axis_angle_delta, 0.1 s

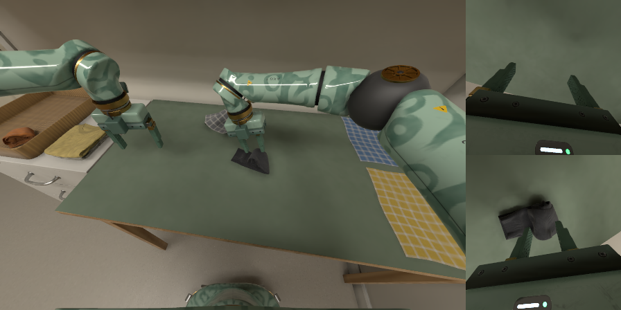R 542 -70 872, -12 -36 -93, -26 -89 38, 45. L 516 274 920, -1 -2 -100, 3 -100 2, 100. Base. Head 0 50. Camera 194 1 1253, 64 0 -77, 0 -100 0

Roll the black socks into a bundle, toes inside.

right position: -0.2 -0.5 0.6; rotation: 0.90 -0.27 0.33 7.5; gripper: 4.7
left position: 0.0 0.0 0.0; rotation: 0.33 -0.59 -0.74 0.1
base: 0.0 0.0 0.0
